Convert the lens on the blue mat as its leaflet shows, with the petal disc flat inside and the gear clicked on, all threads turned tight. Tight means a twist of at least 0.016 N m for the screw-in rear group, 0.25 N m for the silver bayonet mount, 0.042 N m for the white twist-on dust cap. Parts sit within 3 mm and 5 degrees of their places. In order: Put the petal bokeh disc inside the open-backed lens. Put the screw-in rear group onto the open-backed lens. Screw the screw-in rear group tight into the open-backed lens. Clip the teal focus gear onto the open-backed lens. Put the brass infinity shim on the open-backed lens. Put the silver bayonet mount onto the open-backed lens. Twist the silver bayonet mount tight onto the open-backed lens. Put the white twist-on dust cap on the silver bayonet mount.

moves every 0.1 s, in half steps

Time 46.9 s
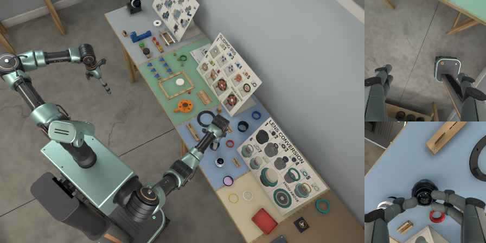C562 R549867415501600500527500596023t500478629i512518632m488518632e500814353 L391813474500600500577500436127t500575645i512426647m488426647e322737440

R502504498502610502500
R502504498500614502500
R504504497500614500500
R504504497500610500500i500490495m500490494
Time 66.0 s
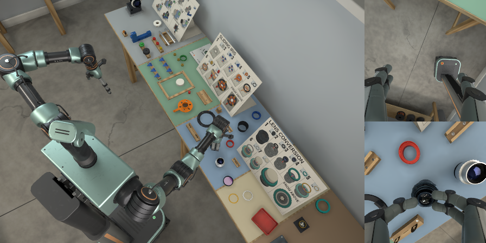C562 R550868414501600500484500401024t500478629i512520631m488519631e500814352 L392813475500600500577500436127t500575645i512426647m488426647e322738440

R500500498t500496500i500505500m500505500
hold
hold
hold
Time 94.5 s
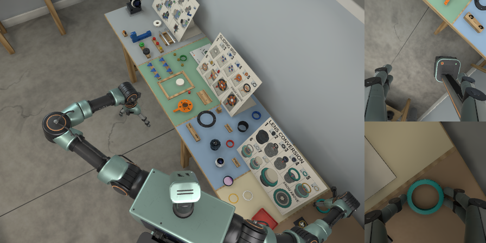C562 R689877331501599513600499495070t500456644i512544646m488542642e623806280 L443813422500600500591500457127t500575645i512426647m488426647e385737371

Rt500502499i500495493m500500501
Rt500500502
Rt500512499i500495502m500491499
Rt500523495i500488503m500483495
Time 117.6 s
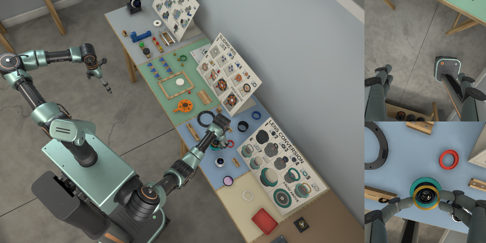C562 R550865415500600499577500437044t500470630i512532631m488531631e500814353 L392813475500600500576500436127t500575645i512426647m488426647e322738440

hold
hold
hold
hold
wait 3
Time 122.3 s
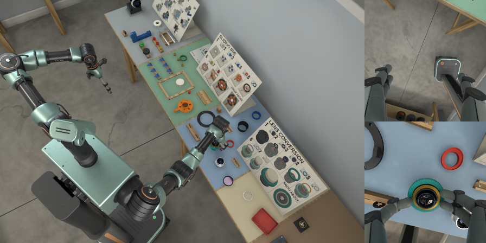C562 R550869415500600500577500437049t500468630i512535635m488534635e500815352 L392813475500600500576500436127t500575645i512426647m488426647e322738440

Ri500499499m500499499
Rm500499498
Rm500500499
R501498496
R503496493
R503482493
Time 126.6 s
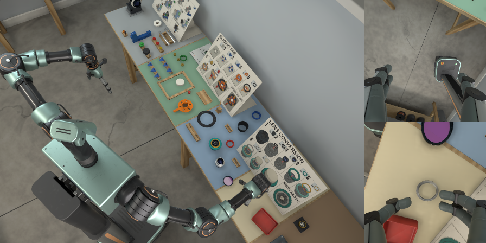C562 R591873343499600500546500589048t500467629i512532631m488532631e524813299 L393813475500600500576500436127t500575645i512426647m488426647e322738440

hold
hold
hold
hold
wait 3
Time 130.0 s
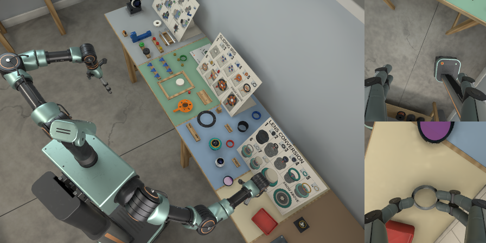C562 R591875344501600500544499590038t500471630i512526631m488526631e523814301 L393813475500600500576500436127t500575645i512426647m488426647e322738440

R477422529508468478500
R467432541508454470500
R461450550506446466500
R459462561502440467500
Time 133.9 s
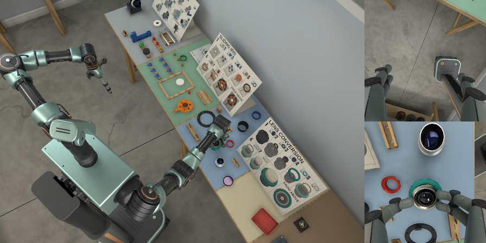C562 R551867414500600500407500465038t500471630i512526631m488526631e501814352 L392813475500600500576500436127t500575645i512426647m488426647e322738440

hold
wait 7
R498500498
R498504498
R498506498
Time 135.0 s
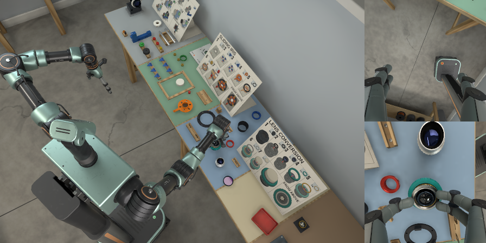C562 R550867415500600500407500465038t500471630i512526631m488526631e500814353 L392813475500600500576500436127t500575645i512426647m488426647e322738440

R499506496500506500500
R499504496500532500500
R499504496500564502500
R499504496500590502500
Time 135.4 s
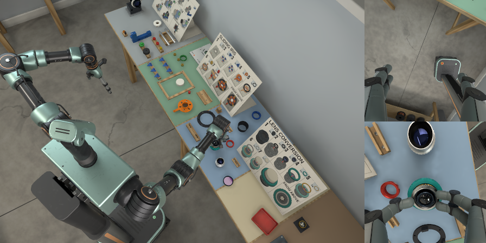C562 R550868415500600500401500488037t500472630i512526631m488526631e501814352 L392813475500600500576500436127t500575645i512426647m488426647e322738440

R499504496500606500500
R499504496500612500500
R499504496500612500500
R500504498498612500500
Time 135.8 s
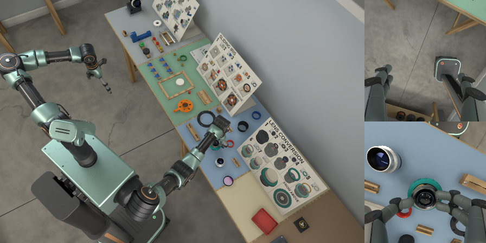C562 R550868415500600500423500564037t500472630i512526631m488526631e500814352 L392813475500600500576500436127t500575645i512426647m488426647e322738440

R500504498498612502500
R500504498500614500500
R499504496500614500500
R500504498500614500500
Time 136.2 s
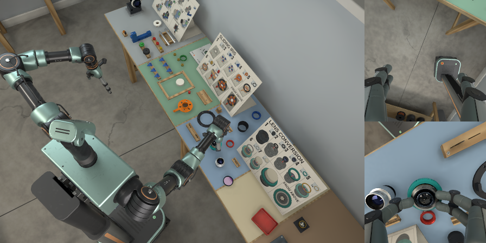C562 R550868415500600500498500600037t500472630i512526631m488526631e500814353 L392813475500600500576500436127t500575645i512426647m488426647e322738440

R500504498500610500500
R500504498500612500500
R500504498500614500500
R500504498500614500500
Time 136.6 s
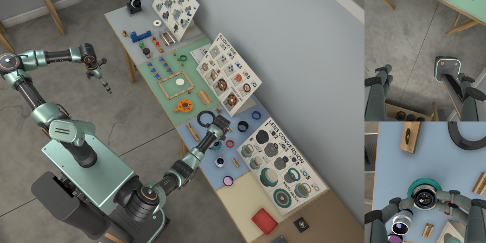C562 R550868415500600500572500569037t500472630i512526631m488526631e501814353 L392813475500600500576500436127t500575645i512426647m488426647e322738440

R500504498500614500500
R500504498500612500500
R500504498500612500500
R500506498500612500500
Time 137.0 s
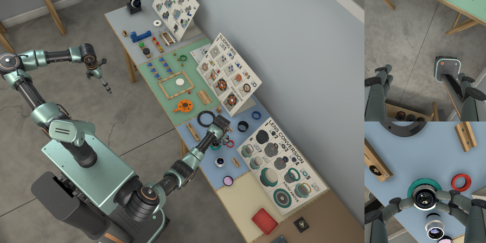C562 R550868415500600500600500492037t500472630i512526631m488526631e501814353 L392813475500600500576500436127t500575645i512426647m488426647e322738440

R502506498500612500500
R502504498500612500500
R502504498500614500500
R502506498500612500500
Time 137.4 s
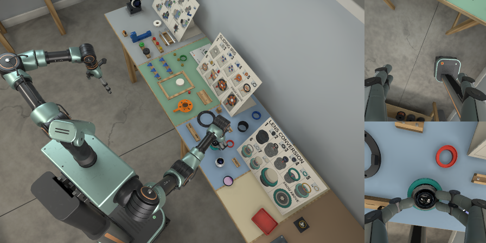C562 R550868415500600500561500420037t500472630i512526631m488526631e501814353 L392813475500600500576500436127t500575645i512426647m488426647e322737440

R501504496500612500500
R501502496500598500500
R501500496500582500500
R501500496500548500500
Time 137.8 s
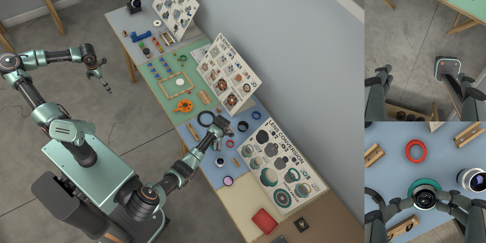C562 R550868415500600500492500400037t500472630i512526631m488526631e500814352 L392813475500600500576500436127t500575645i512426647m488426647e322737440

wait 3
Rt500504499i500498500m500497499
Rt500501500i500499500m500499500
Rt500498500i500502500m500502500
Rt500497500i500503500m500503500
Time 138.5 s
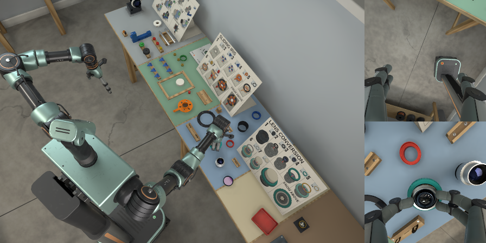C562 R550868415500600500484500401037t500471630i512526631m488526631e500814352 L392813475500600500576500436127t500575645i512426647m488426647e322738440

Rt500495500i500505500m500505500
Rt500495501i500505500m500506500
Rt500497500
Rt500499500m500505500
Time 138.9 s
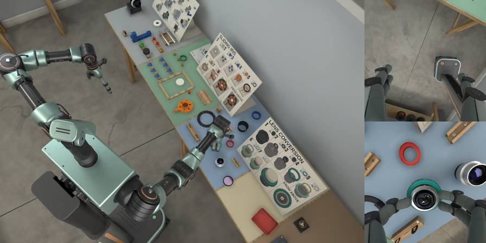C562 R550868414500600500484500401047t500467630i512531631m488531631e500814352 L392813475500600500576500436127t500575645i512426647m488426647e322738440

Rm500501500
hold
Rt500501500
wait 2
R499494496
R499488496500494500500
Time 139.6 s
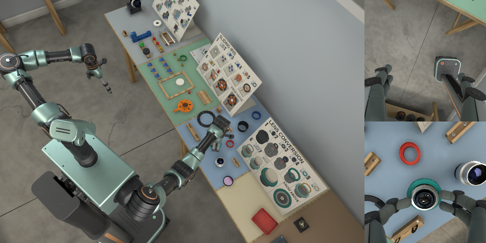C562 R550868414500600500485500401048t500467630i512532631m488532631e500814352 L392813475500600500576500436127t500575645i512426647m488426647e322738440

R499490496500468500500
R499494496500436500500
R499496496500410502500
R502498498500398502500
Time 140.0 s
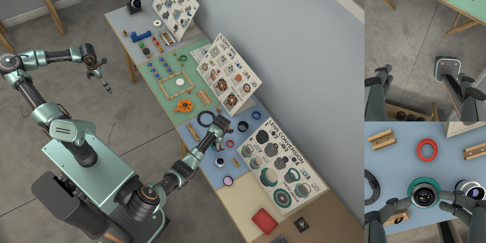C562 R550867414500600500536500407048t500467630i512532631m488532631e500814352 L392813475500600500576500436127t500575645i512426647m488426647e322738440

R502498498500390500500
R502498498502388500500
R500498498502390500500
R502498498500388500500
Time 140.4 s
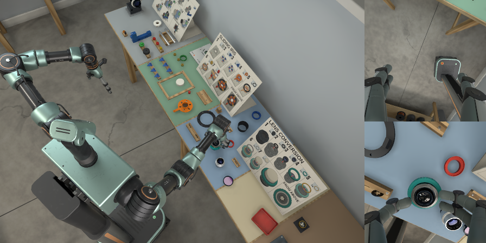C562 R550867414500600500594500466048t500467630i512532631m488532631e501814352 L392813475500600500576500436127t500575645i512426647m488426647e322738440

R500498498500386500500
R500498498502390500500
R500498498502388500500
R500498498500386500500
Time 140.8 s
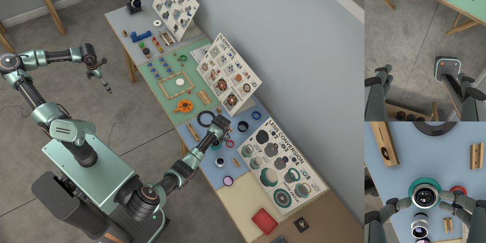C562 R551867415500600500588500547048t500467630i512532631m488532631e500814352 L392813475500600500576500436127t500575645i512426647m488426647e322738440

R500498498500388500500
R500498498500390502500
R499498496500388500500
R499498496500390500500
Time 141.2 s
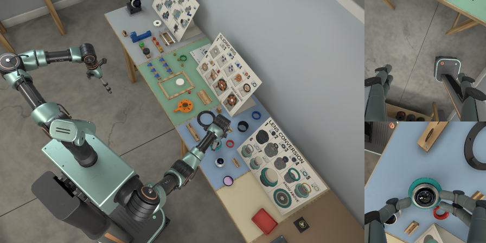C562 R550867415500600500524500597048t500467630i512532631m488532631e501814353 L392813475500600500576500436127t500575645i512426647m488426647e322738440

R497498496500388500500
R500498498502386500500
R499500496500388500500
R499498496500390500500
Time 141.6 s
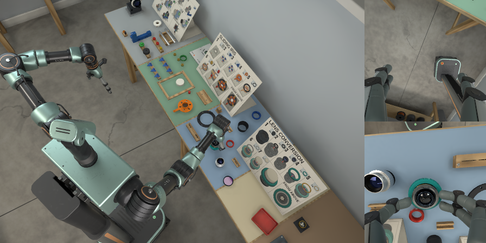C562 R550867415500600500442500581048t500467630i512532631m488532631e500814353 L392813475500600500576500436127t500575645i512426647m488426647e322738440

R499498496500388502500
R499498496500390500500
R499498496500388500500
R499498496500392500500
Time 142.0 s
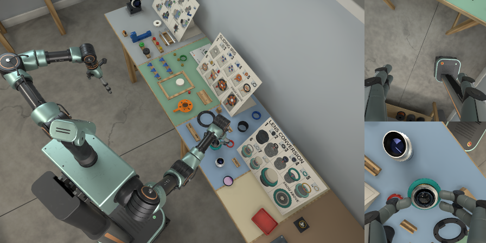C562 R550867415500600500401500512048t500467630i512532631m488532631e500814353 L392813475500600500576500436127t500575645i512426647m488426647e322738440

R499502496502402500500
R499504496502420500500
R501502496500454500500
R502500498500484500500
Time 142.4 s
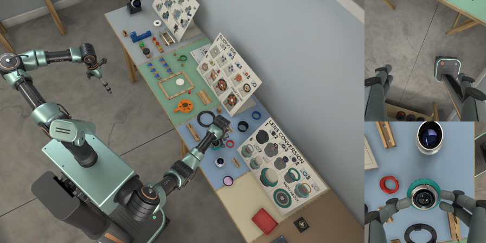C562 R550867414500600500406500465048t500467630i512532631m488532631e500814352 L392813475500600500576500436127t500575645i512426647m488426647e322738440

hold
hold
R500500498
R499502496
R499502496
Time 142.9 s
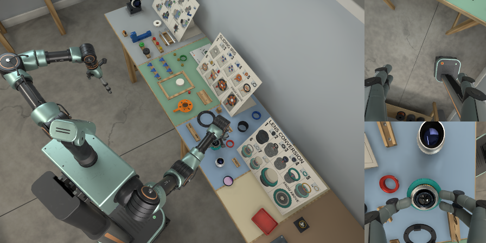C562 R550868415500600500407500464048t500467630i512532631m488532631e500814352 L392813475500600500576500436127t500575645i512426647m488426647e322738440

hold
hold
hold
Rt500504500i500495500m500495500
hold
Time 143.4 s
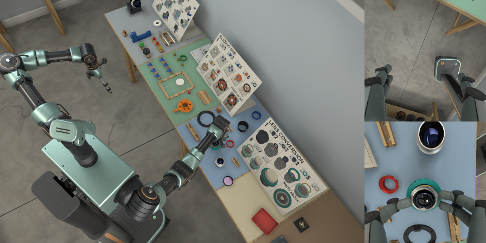C562 R550868414500600500407500464044t500469630i512530631m488530631e500815352 L392813475500600500576500436127t500575645i512426647m488426647e322738440

Ri500495500
Ri500495500m500495500
Ri500495500m500495500
Ri500495500m500495500
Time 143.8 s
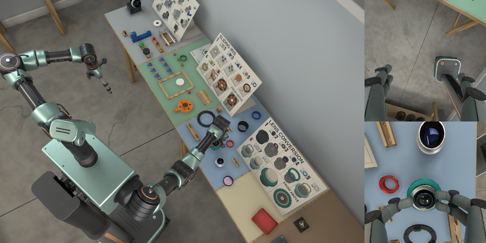C562 R550868414500600500407500464038t500470630i512524631m488525631e500814352 L392813475500600500576500436127t500575645i512426647m488426647e322738440

Ri500495500m500499500
Rt500504499i500498499m500498499
Rt500507497i500496498m500496498
Rt500509496i500495497m500495497
R500502498t500507497i500496497m500496498
R500504498i500495498
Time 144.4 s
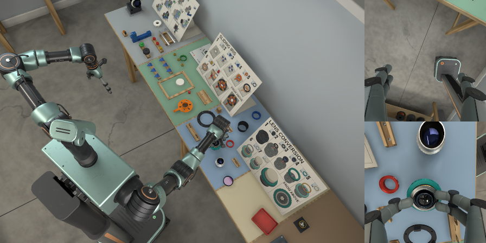C562 R550868415500600500407500464037t500471630i512524631m488525630e500814352 L392813475500600500576500436127t500575645i512426647m488426647e322738440

R500506498500518500500m500495499
R500506498500550500500t500508497m500494498
R500508498500578502500i500493497m500493498
R500508498498598502500
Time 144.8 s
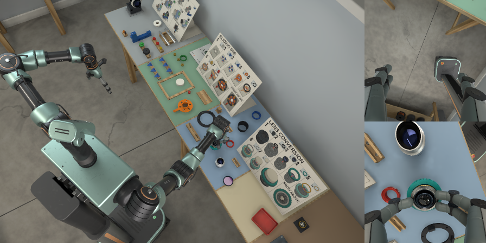C562 R550868415500600501400500506037t500471629i512524630m488525630e500814352 L392813475500600500576500436127t500575645i512426647m488426647e322738440

R500508498498610500500
R500506498498614500500
R500506498500614500500
R502506498500612500500
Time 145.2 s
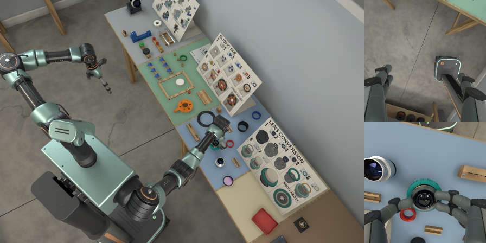C562 R550868415500600500437500578037t500470629i512524630m488525630e500814353 L392813475500600500576500436127t500575645i512426647m488426647e323737440

R501506496500614500500
R501506496500614500500
R501508496498612502500
R501508496498612502500
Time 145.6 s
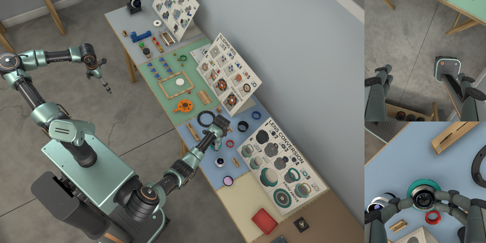C562 R550868415500600500517500599037t500470629i512524630m488525630e501814353 L392813475500600500576500436127t500575645i512426647m488426647e322737440

R501506494500614500500
R501506494500614500500
R501508494500614502500
R501508494500614502500
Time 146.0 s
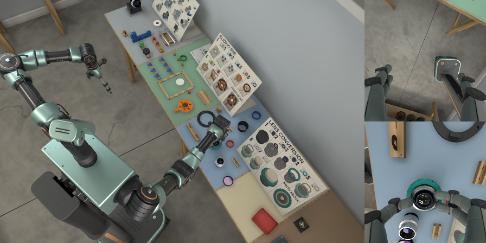C562 R551868415500600501585500552037t500470629i512524630m488525630e501814353 L392813475500600500576500436127t500575645i512426647m488426647e322737440

R498508492498616500500
R498508492498612500500
R498508492498612500500
R498508492500614502500
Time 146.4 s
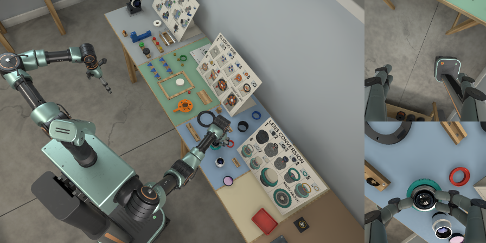C562 R551868415500600500598500482037t500470629i512524630m488525630e501814353 L392813475500600500576500436127t500575645i512426647m488426647e322738440

R497508493500614502500
R497508494498612500500
R497508494498614500500
R497508494500612500500
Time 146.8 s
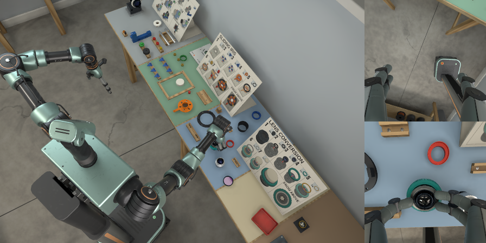C562 R551868415500600500551500414037t500470629i512524630m488525630e501814353 L392813475500600500576500436127t500575645i512426647m488426647e322738440

R497506494500606502500
R497502494498592502500
R497500496498566500500
R497500496500530500500
